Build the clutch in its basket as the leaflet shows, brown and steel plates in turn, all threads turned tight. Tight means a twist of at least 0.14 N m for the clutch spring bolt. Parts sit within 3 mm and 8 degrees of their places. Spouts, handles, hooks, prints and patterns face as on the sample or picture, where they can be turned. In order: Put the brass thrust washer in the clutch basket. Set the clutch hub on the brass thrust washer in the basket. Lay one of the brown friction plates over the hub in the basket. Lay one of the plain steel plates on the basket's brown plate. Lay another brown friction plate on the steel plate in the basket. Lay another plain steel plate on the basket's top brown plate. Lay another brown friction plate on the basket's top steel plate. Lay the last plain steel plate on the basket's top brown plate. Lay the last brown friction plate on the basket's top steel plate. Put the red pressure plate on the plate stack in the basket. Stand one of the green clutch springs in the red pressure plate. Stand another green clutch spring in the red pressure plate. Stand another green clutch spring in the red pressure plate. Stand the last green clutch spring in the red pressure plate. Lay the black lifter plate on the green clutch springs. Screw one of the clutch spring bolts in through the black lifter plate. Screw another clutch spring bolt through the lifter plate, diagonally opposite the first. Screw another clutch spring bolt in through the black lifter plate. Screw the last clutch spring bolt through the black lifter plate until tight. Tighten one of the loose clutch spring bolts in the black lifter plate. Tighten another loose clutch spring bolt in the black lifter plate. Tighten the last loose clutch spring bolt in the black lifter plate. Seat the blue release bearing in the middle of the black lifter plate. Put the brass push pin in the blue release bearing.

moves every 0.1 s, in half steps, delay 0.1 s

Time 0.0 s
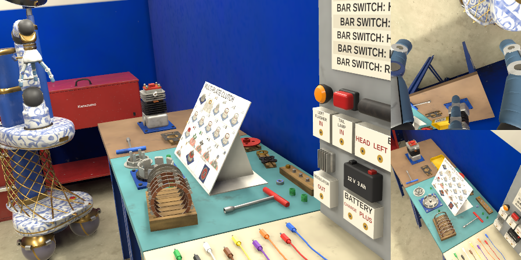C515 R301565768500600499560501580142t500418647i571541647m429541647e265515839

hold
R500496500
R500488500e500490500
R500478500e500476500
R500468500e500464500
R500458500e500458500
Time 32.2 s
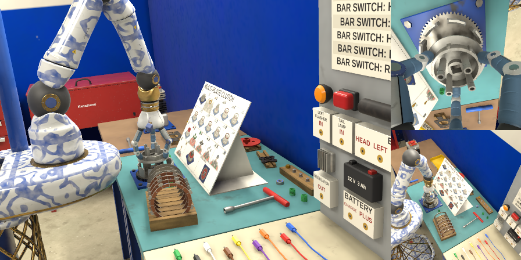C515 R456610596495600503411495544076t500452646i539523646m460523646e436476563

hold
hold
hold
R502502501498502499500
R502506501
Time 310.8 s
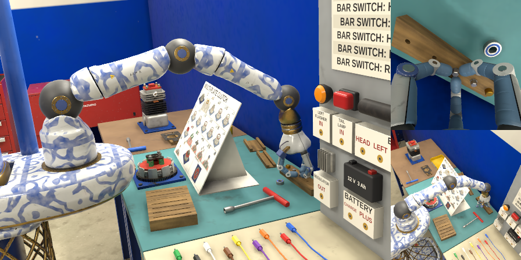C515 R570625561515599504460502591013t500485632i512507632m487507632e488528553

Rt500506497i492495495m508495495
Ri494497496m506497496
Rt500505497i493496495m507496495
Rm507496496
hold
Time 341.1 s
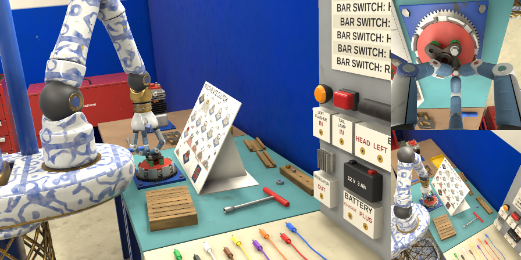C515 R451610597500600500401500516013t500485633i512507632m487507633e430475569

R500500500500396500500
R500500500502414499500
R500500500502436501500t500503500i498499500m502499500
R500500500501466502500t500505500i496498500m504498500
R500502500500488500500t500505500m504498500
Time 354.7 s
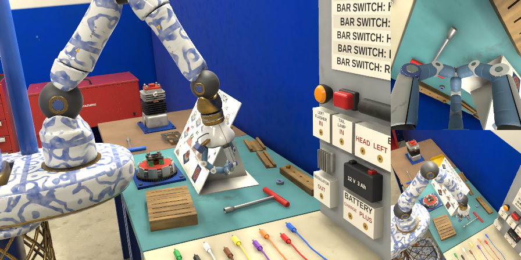C515 R510605530515599505453502588005t500489631i509505632m491505631e456478537

R424494538499462504500
R432496558498454507500
R437498575496446507500
R440500587495442506500
R444500592497438505500
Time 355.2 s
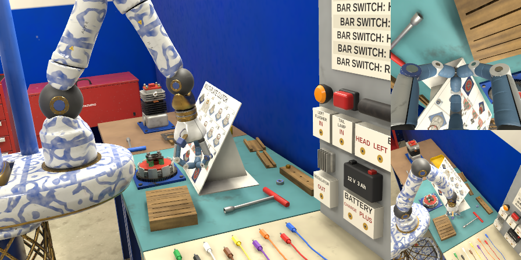C515 R491604543509599507423502563005t500489631i509505632m491505631e446472537

R445502594497438505500
R445502594495438506500
R443500594495438504500
R443500594495438504500
R445500594496438501500e480502546
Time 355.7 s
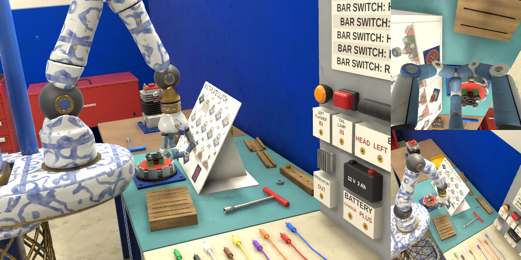C515 R476604567502600505401501512005t500489631i509505632m491505631e440471546

R448502591496440501500
R450504584496446501500
R458508569496454501500
R466510554498464501500t500505497i489495491m507495495
R477508536500476500500
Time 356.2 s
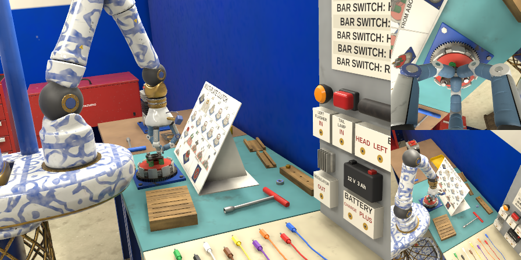C515 R464606588500600500407500464005t500489631i509505632m491505631e437472558

R486506523500486500500
hold
R499500502500498500500
Rt500506496i491495492m508496494
hold
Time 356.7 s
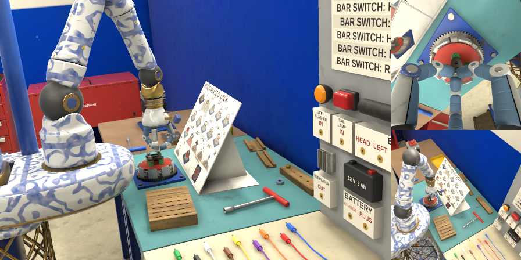C515 R461607592500600500410500456005t500489632i508505631m490505632e436473561

hold
R502502499
R502504499
R503508497502500499500
R503510497
R503512497
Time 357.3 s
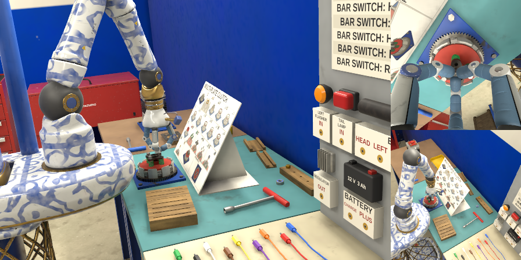C515 R462608592500600500410500456005t500489632i508505631m490505632e437474561

R501512498i491494493
R502510499
R502506499
hold
R500500500
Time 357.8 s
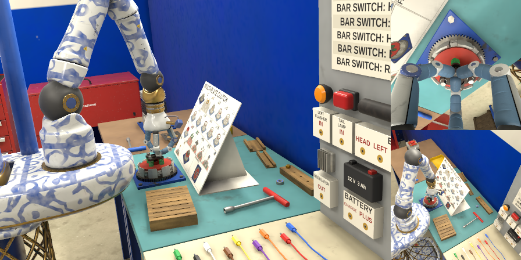C515 R462610592500600501410500456005t500489632i508505631m490505632e439475563

hold
hold
R500502500
R500504500500504500500
R500504500500522500500
R500502500500546500500
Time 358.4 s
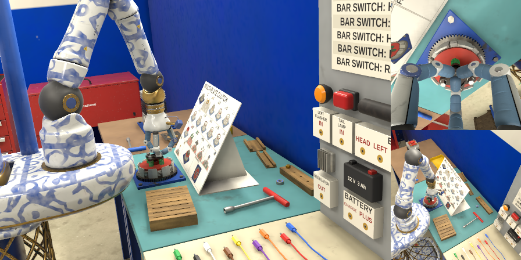C515 R462611592500600501410501457005t500489632i508505631m491505631e439475563

R500502500500574500500
R500502500500596500500
R500502500500608500500i492494493e474502525
R502502499500612500500
R501502498500612500500
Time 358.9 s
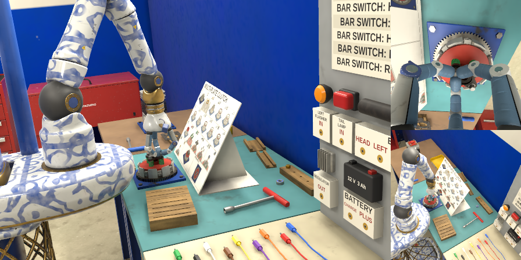C515 R462611592500600501402500522005t500489632i508505631m490505631e435476567

R501502498500610500500
R499502498500610500500
R500502500500610500500
R499502498500612500500e471508528
R501500498500612500500
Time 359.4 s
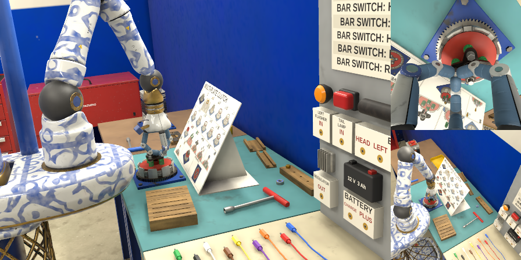C515 R462611592501600501464499593005t500489632i508505631m491505631e430476572

R499500498500610500500
R501502498500610500500
R499500498500610500500
R499500498500610500500e471512528
R499500498502610499500
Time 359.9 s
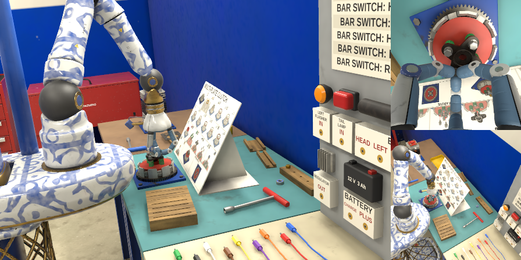C515 R462611592501600500558499582005t500489632i509505631m491505631e422478578

R499500498502610499500
R499500496502610499500e467518529
R499500498500610500500
R499500498500610500500t500507495i492494494m508495494
R499500498502610499500
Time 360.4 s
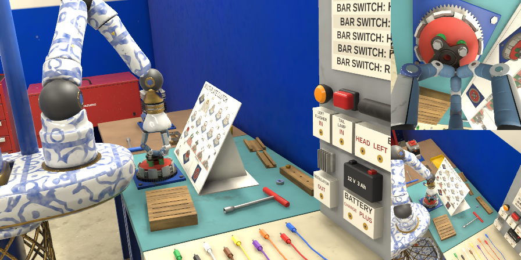C515 R461611592500600501600500497005t500489632i509505631m491505631e414482585

R498500499502610499500
R498500499502610499500e464526527
R499500498500610500500
R499500498500608500500
R500500500502610499500
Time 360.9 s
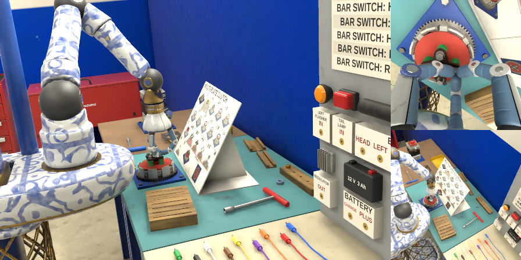C515 R461611592500600501553500415005t500489632i509505631m491505631e406488592

R500500500502610499500e471528523
R500500500502610499500
R500500500502608499500
R500500500502608499500e475530520
R500500500500606500500
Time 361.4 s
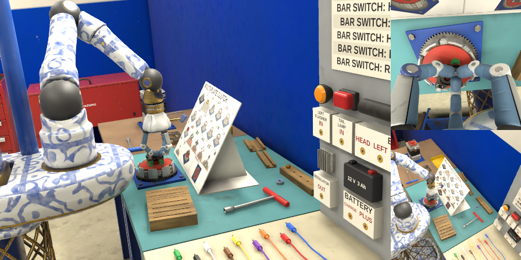C515 R461611592500600501458501409005t500489632i509505631m491505631e400495597

R500498500500588500500
R500498500500564500500t500505497i494496496m506496496
R500498500500534500500t500502499i498498499m502499499
R500496500500512500500t500499500i501500500m499500500
Rt500498500i501501500m499501500
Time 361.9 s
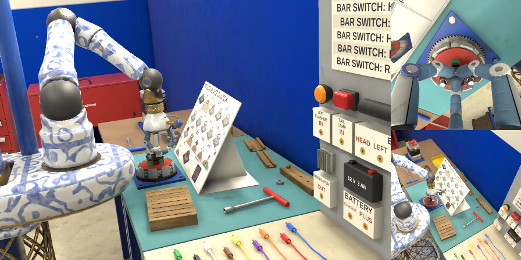C515 R461611592500600500411501455005t500489632i509505631m491505632e396500600

Rt500497500i502502500m498501500
R500500500500500500500m498501500
Ri502501501m498501501
R500500500500496500500t500499501i502501501m498501501
R500500500500478500500e500500500
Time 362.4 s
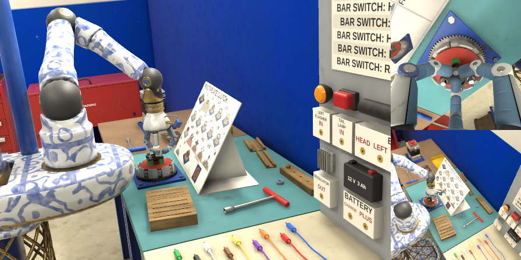C515 R461611592500600501410501456010t500486632i511506632m489506632e396500600

R500500500500454500500
R499500498498426501500
R499500498498404501500
R502500499498392501500e520474484
R502498499500392500500
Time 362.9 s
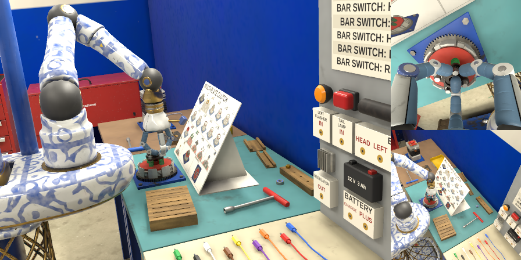C515 R461611592500600500442500418012t500486633i512507632m488507632e399496598

R500500500500392500500
R499500498498390501500e523474479
R500500500498390501500
R500498500498390501500
R500498500500392500500e527474477
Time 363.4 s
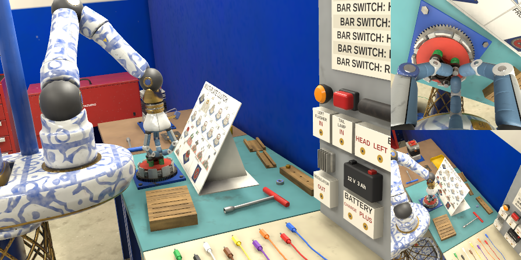C515 R461611592500600500536500407012t500486633i512507632m488507632e405489592

R500498500500392500500
R500500500498390501500
R502500499498390501500
R502500499498390501500e530482474
R500500500498392501500
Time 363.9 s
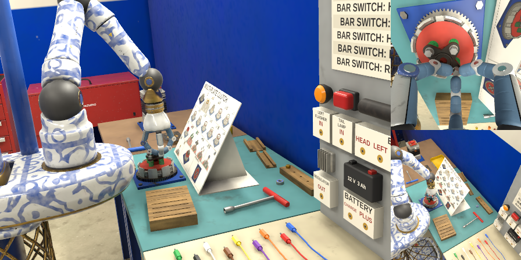C515 R461611592501600501598499478012t500486633i512507632m488507632e413483586

R498500501498392501500
R500498500501392502500e528484475
R499498498501392502500
R499500498498392501500
R500500500498390501500
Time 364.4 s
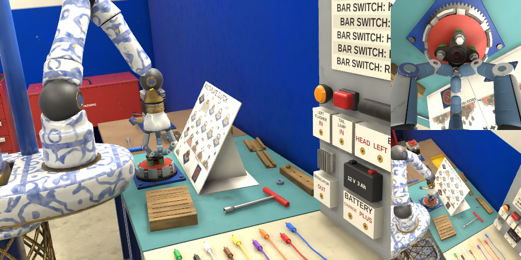C515 R462610592500600501573499568012t500486633i512507632m488507632e420479579

R500500500498390501500
R500500500500390500500e525492478
R500500500500392500500
R500500500500392500500
R500498500500392500500
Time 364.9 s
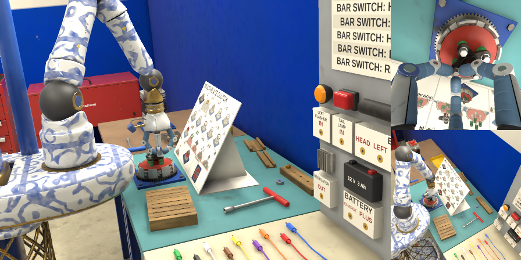C515 R462610592501600501483499599012t500486633i512507632m488507632e427477573

R500498500498392501500
R500500500498392501500e519498486
R500500500500392500500
R500498500500392500500
R501498498500392500500
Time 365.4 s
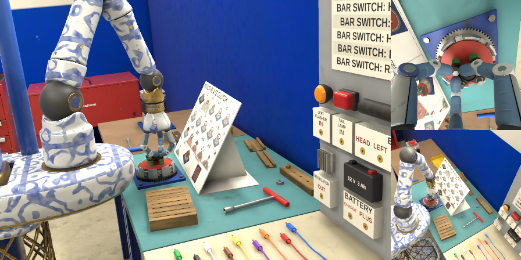C515 R462610592501600501409500541012t500486633i512507632m488507632e433476568

R500500500500394500500
R500500500500414500500e515500487
R500500500500438500500t500503500i498499500m502499500
R500500500500466500500t500505500i496498500m504498500
Rt500505500
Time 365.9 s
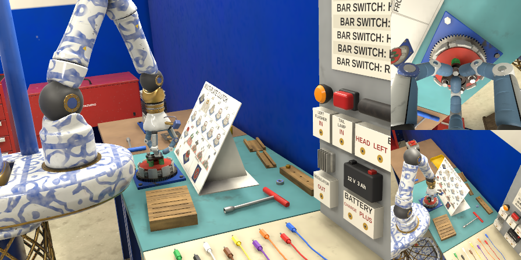C515 R462610592501600501408501461012t500486633i512507632m488507633e438475564

Rt500505500i496498500m504498500
Rt500501499i500500499m501499499
Rt500503497i496497496m505497496
Ri495497496
Rt500504498
Rt500504498
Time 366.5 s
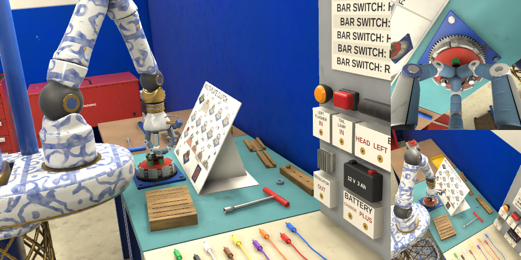C515 R462610592501600501410501456005t500490632i509505632m491505632e438475563

Ri496498498
hold
R500502500500504500500
R500502500500522500500
R499502498500544500500
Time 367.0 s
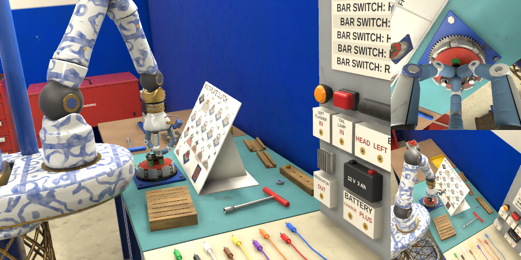C515 R462610592501600501409501458005t500490633i509505632m491505632e438475563

R499502498501574502500
R499502498501596502500
R500502500500608500500
R498502501500610500500
R500502500500612500500
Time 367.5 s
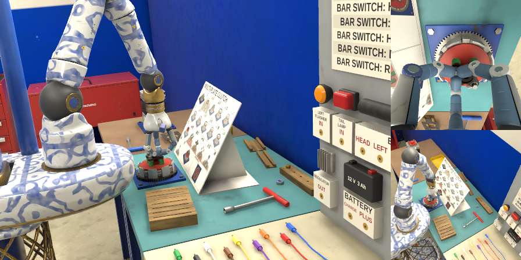C515 R462610592501600501405500532005t500490633i509505632m491506632e435475566

R500502500500610500500
R500502500500610500500e473506527
R500502500500610500500
R500502500500612500500
R500502500500612500500
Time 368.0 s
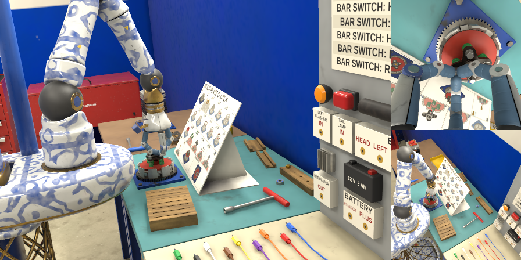C515 R462610592500600501473499596004t500490633i509505632m491506632e429476571

R500502500500610500500
R500502500500610500500
R500502500500610500500e471512529
R500502500500612500500
R502502499501610498500
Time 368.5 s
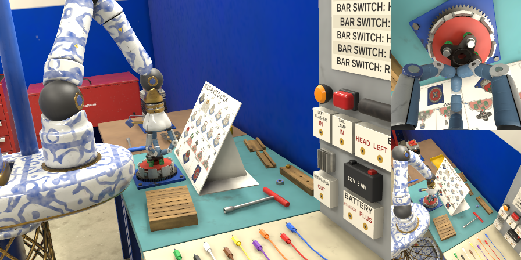C515 R461610592500600501565500576005t500491633i509506632m491506632e423478577

R502502499501610498500
R502502499502612499500e467518531
R502502499500612500500i495497497m505496497
R499502498500610500500t500505497i494497496m506496496
R499502498502610499500
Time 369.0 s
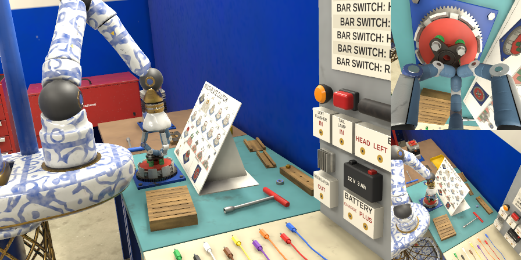C515 R461610592500600500599500487004t500490633i509505632m491506632e415482584

R501502498502610499500t500506496i492496495m507495495
R501502498499612498500i492495494m508495494e466528531
R499502498499612498500
R499502498502610499500t500508495i490495493m509494493
R499502498502610499500e473530527
